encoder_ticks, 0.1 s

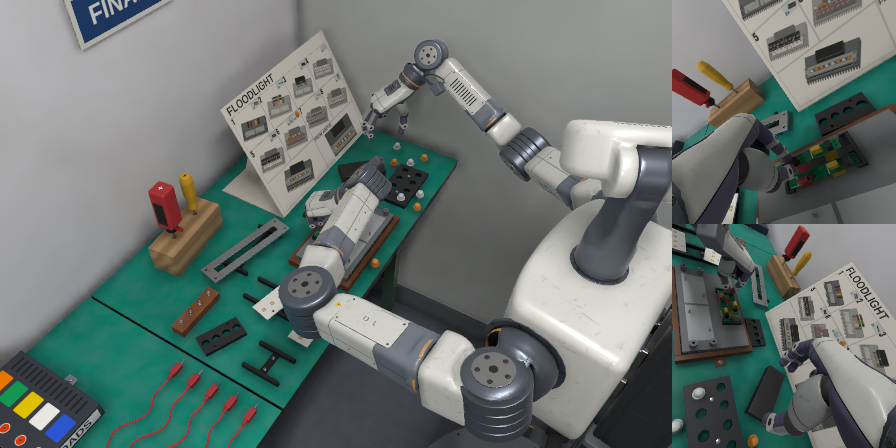R joints 62 35 -22 64 70 -94 -45, 666 -325 169, 0 0 -100, 58 82 0, 65, tips 15 7 124, 23 87 126, 6 87 125, -10 40 66, -22 39 60. L joints 76 5 -86 78 36 -89 90, 631 -49 69, 6 0 -100, -95 -29 -6, 0, tips 15 -38 125, 17 -54 126, 7 -45 62, -10 -43 55, -22 -42 51. Torso joints 619. Base. Camera -15 653 1068, 45 -52 -72, -75 -66 0
2758,2442,1800,2773,2841,977,1538,65,15,7,124,23,87,126,6,87,125,-10,40,66,-22,39,60,2918,2105,1074,2939,2456,1033,3074,0,15,-38,125,17,-54,126,7,-45,62,-10,-43,55,-22,-42,51,619,0,0,2048

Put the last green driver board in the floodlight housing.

2757,2442,1801,2774,2841,977,1538,66,15,6,124,24,87,126,6,87,125,-10,40,66,-21,39,60,2913,2088,1074,2910,2449,1046,3072,0,17,-47,122,18,-44,123,7,-45,62,-10,-44,55,-22,-42,51,619,0,0,2048
